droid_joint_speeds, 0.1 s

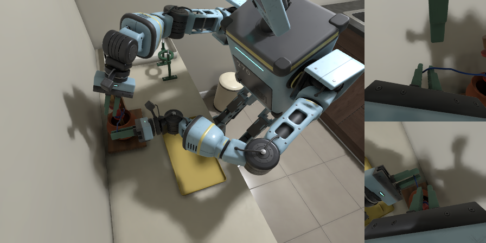R joints 133 -1 -89 39 89 -75 -31, 731 -13 291, 44 16 -88, 86 -35 36, 14. L joints 105 19 -88 82 -20 -53 -117, 749 33 223, 98 -19 4, -13 -81 -58, 14. Torso joints 378. Base. Camera 716 418 765, -30 -49 -82, -88 48 3

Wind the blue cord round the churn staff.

[-0.01, -0.02, -0.01, 0.04, -0.03, 0.00, -0.09, 0.88, 0.00, 0.02, 0.00, 0.00, 0.00, 0.01, 0.00, 0.87, 0.000, 0.000, 0.000, 0.00]
